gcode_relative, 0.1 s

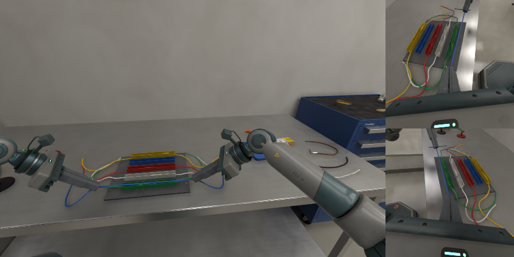R 530 305 908, -27 69 -67, 93 36 0, 0. L 306 570 908, 58 -33 -75, -49 -87 1, 1. Camera 130 54 1336, 75 50 -44, 56 -83 0

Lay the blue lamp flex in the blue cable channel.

T1 G91 G1 X0.0 Y0.0 Z0.0 A0.0 B0.0 C0.0 S0.0
T2 G91 G1 X0.0 Y0.0 Z0.0 A0.0 B0.0 C0.0 S0.0
